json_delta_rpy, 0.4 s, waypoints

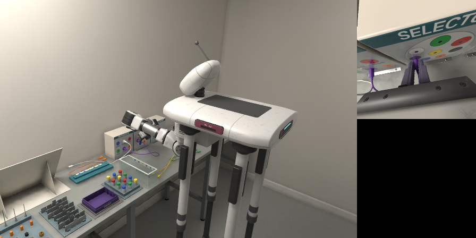R 822 -241 91, 63 0 -78, -1 -100 -1, 12. Base. Camera -475 1049 966, 55 -76 -35, -80 -60 6

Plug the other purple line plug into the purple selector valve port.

{"arm": {"position": {"x": 13.2, "y": 0.2, "z": 0.0}, "rotation": {"roll": -0.1, "pitch": -0.8, "yaw": 0.0}, "grip": 0.00}, "base": {"forward": 0.2, "left": 0.1, "turn_left": 0.0}}
